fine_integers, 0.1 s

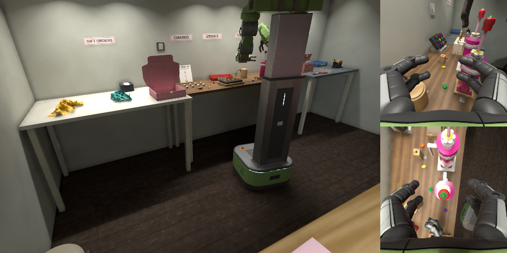R 678 -339 1111, 15 -39 -91, -94 -34 -1, 95, tips 19 -56 147, 18 55 147, -18 56 146, -18 -55 147. L 725 -204 1033, 51 -85 -14, -86 -51 0, 54, tips 18 35 135, 18 -34 135, -18 -35 134, -18 35 134. Base. Camera -1449 1003 1319, 89 -19 -42, -23 -97 -3
67786,-33942,111058,23320,-16489,5249,9515,1859,-5572,14657,1842,5543,14687,-1842,5554,14635,-1842,-5525,14668,72548,-20432,103258,17241,-9744,14939,5351,1843,3503,13473,1842,-3448,13464,-1842,-3466,13435,-1842,3481,13446,0,0,0

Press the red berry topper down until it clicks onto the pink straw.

67792,-33848,110088,22987,-18295,3597,9544,1857,-5589,14654,1842,5578,14682,-1842,5589,14631,-1842,-5560,14664,72536,-20432,103269,17236,-9752,14939,5350,1843,3503,13473,1842,-3447,13464,-1842,-3464,13435,-1842,3481,13446,14,25,-5
